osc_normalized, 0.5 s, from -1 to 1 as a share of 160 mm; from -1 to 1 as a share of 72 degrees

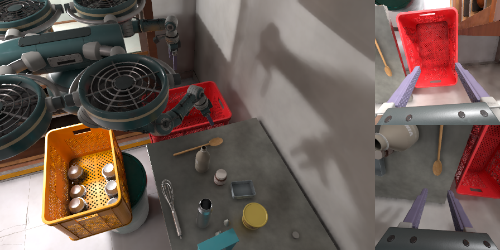R 482 -74 238, 36 2 -93, -5 100 0, 45. L 397 295 324, 0 0 -100, 0 100 0, 80. Camera 146 -770 1192, 18 58 -80, 96 -29 1

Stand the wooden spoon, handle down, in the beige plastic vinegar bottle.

[0.000, 0.000, -0.277, 0.000, 0.000, 0.000, -0.13, 0.001, 0.000, -0.279, 0.000, 0.000, 0.000, -1.00]
